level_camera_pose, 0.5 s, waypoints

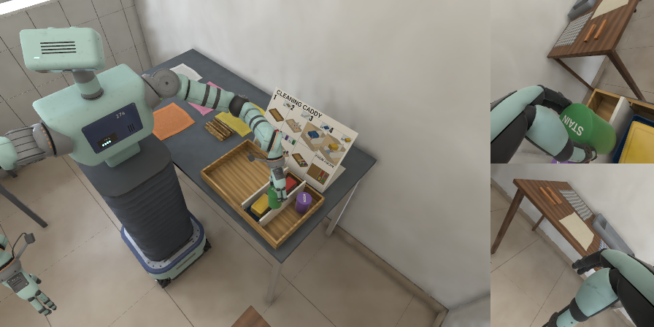R -563 855 212, 0 100 0, 69 0 -72, 81, tips 13 -10 103, 18 89 104, 3 90 105. L 112 884 567, -1 100 1, -37 -1 93, 50, tips 12 -6 105, 18 -69 105, 3 -68 105. Base. Camera 1858, 0 78 62, 100 0 0
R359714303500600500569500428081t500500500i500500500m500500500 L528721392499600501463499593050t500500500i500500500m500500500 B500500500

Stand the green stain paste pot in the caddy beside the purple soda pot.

L535726378500600500472500596036t503469494i499520496m501510498
